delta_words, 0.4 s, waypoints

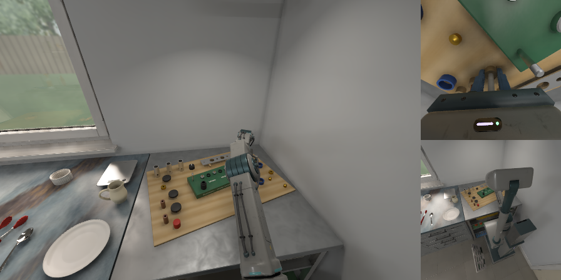R 196 611 798, 3 98 18, -98 0 19, 27. Base. Camera 1539, 0 48 88, 100 0 0

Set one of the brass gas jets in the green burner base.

R right 5 near 32 tipaway 0 close 27 B500500500
